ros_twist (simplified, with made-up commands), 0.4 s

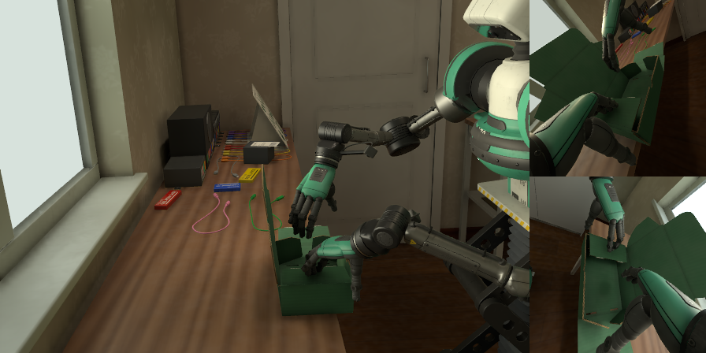R 457 -94 884, 0 -12 -99, 55 83 -10, 96, tips 15 -26 115, 21 119 116, 4 119 118, -12 120 114, -28 116 94. L 447 107 836, 14 -17 -98, -65 73 -22, 94, tips 15 7 124, 21 -101 126, 4 -101 126, -13 -102 122, -28 -101 104. Base. Camera 572 1081 1371, 1 -96 -30, -100 0 -5

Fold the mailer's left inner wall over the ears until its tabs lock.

right_twist: {linear: {x: -0.002, y: -0.025, z: -0.032}, angular: {x: 0.25, y: -0.19, z: -1.40}}
right_gripper: {position: 0.096}
right_thumb: {thumb_x: 0.000, thumb_y: -0.001, thumb_z: -0.001}
right_index: {index_x: 0.000, index_y: -0.005, index_z: 0.002}
right_middle: {middle_x: 0.000, middle_y: 0.000, middle_z: 0.000}
right_ring: {ring_x: 0.000, ring_y: 0.000, ring_z: 0.000}
right_little: {little_x: 0.000, little_y: 0.000, little_z: 0.000}
left_twist: {linear: {x: 0.000, y: 0.000, z: 0.000}, angular: {x: 0.00, y: 0.00, z: 0.00}}
left_gripper: {position: 0.093}
left_thumb: {thumb_x: 0.000, thumb_y: 0.000, thumb_z: 0.000}
left_index: {index_x: 0.000, index_y: 0.000, index_z: 0.000}
left_middle: {middle_x: 0.000, middle_y: 0.000, middle_z: 0.000}
left_ring: {ring_x: 0.000, ring_y: 0.000, ring_z: 0.000}
left_little: {little_x: 0.000, little_y: 0.000, little_z: 0.000}
cmd_vel: {linear: {x: 0.000, y: 0.000}, angular: {z: 0.000}}
